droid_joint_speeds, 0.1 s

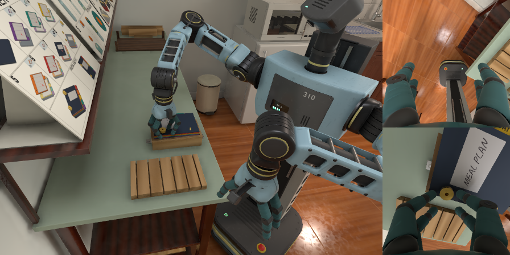R joints -33 118 27 116 -72 72 49, 419 -316 890, 0 0 -100, -98 20 0, 35, tips 18 -26 131, 19 26 131, -19 25 131, -19 -25 131. L joints 99 30 -82 87 -83 103 -32, 500 114 982, 0 0 -100, 0 -100 0, 112, tips 19 66 131, 19 -66 131, -19 -66 131, -19 66 131. Torso joints 603. Base. Camera 816 231 1449, -55 -56 -62, -74 67 6

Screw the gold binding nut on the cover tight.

[0.05, -0.31, 0.09, 0.17, -0.20, 0.23, -2.10, 0.69, 0.000, 0.000, 0.000, 0.000, 0.000, 0.000, 0.000, 0.000, 0.000, 0.000, 0.000, 0.000, 0.01, -0.01, 0.01, -0.01, 0.01, 0.01, 0.00, 0.00, 0.000, 0.000, 0.000, 0.000, 0.000, 0.000, 0.000, 0.000, 0.000, 0.000, 0.000, 0.000, -0.007, 0.000, 0.000, 0.00]
